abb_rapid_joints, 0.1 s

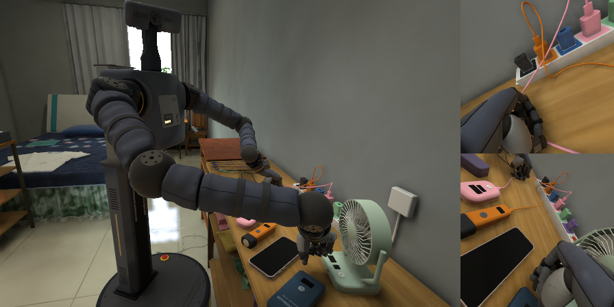R joints 62 34 -63 50 101 -69 -73, 640 -242 33, 0 0 -100, 24 97 0, 0, tips 21 44 80, 17 47 124, 6 43 75, -10 40 66, -21 34 61. L joints 57 38 -90 108 22 -92 119, 507 171 -5, 9 -6 -99, -76 -65 -3, 0, tips 18 -34 106, 19 -55 107, 6 -43 72, -10 -40 64, -21 -39 57. Torso joints 678. Base. Camera 593 -755 442, -28 92 -28, 95 30 3
T_ROB_R: MoveAbsJ [62.0,33.8,-62.7,49.9,101.2,-68.9,-72.9], vmax, fine, tool0;
T_ROB_R: g_MoveTo 0.0;
T_ROB_R: Set_thumb [21.0,44.0,80.2];
T_ROB_R: Set_index [17.4,46.7,124.2];
T_ROB_R: Set_middle [5.8,43.3,74.7];
T_ROB_R: Set_ring [-10.1,40.2,65.9];
T_ROB_R: Set_little [-20.6,34.4,61.0];
T_ROB_L: MoveAbsJ [57.4,37.8,-90.2,108.4,21.8,-92.3,118.9], vmax, fine, tool0;
T_ROB_L: g_MoveTo 0.0;
T_ROB_L: Set_thumb [18.2,-34.2,105.9];
T_ROB_L: Set_index [18.8,-54.9,107.1];
T_ROB_L: Set_middle [6.4,-43.4,72.2];
T_ROB_L: Set_ring [-9.7,-40.1,64.0];
T_ROB_L: Set_little [-21.2,-39.1,57.5];
Set_torso [678.3];
Set_base [0.0,0.0,0.0];

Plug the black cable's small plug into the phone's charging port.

T_ROB_R: Set_thumb [21.0,44.1,80.1];
T_ROB_R: Set_index [17.6,47.9,124.8];
T_ROB_R: Set_middle [5.8,43.3,74.6];
T_ROB_R: Set_ring [-10.1,40.1,66.2];
T_ROB_R: Set_little [-20.4,34.3,60.9];
T_ROB_L: MoveAbsJ [58.0,37.8,-89.6,109.2,22.5,-93.3,118.4], vmax, fine, tool0;
T_ROB_L: g_MoveTo 0.6;
T_ROB_L: Set_thumb [18.2,-41.1,102.8];
T_ROB_L: Set_index [19.7,-48.4,104.1];
T_ROB_L: Set_middle [6.4,-43.4,69.3];
T_ROB_L: Set_ring [-9.7,-40.1,61.1];
T_ROB_L: Set_little [-20.5,-39.2,56.1];
